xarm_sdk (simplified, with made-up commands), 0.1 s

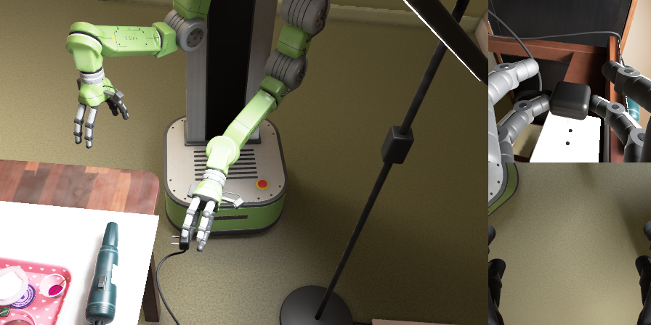R 256 -370 694, 19 4 -98, 81 -58 13, 126, tips 18 -74 147, 18 74 147, -18 74 147, -18 -74 147. L 602 -140 662, 92 -35 -20, 20 -4 98, 56, tips 18 36 147, 18 -36 147, -18 -24 145, -18 25 146. Camera 1229 -159 1712, -63 12 -77, 10 99 7
right.set_servo_cartesian([256.0, -370.0, 693.8, 172.3, -7.9, 55.4])
right.set_gripper_position(850)
right.move_thumb(18.4, -73.8, 146.7)
right.move_index(18.4, 73.6, 146.7)
right.move_middle(-18.4, 73.6, 146.7)
right.move_ring(-18.4, -73.6, 146.7)
left.set_servo_cartesian([602.4, -140.0, 662.1, 101.5, 2.1, 69.6])
left.set_gripper_position(375)
left.move_thumb(18.4, 36.0, 146.6)
left.move_index(18.4, -35.5, 146.6)
left.move_middle(-18.4, -24.5, 145.5)
left.move_ring(-18.4, 25.4, 146.1)

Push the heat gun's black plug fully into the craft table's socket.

right.set_servo_cartesian([256.1, -370.0, 693.6, 172.2, -7.9, 55.5])
left.set_servo_cartesian([599.6, -159.8, 662.2, 101.5, 2.1, 68.1])
left.set_gripper_position(378)
left.move_thumb(18.4, 36.2, 146.6)
left.move_index(18.4, -35.8, 146.6)
left.move_middle(-18.4, -6.8, 139.8)
left.move_ring(-18.4, 7.5, 140.6)
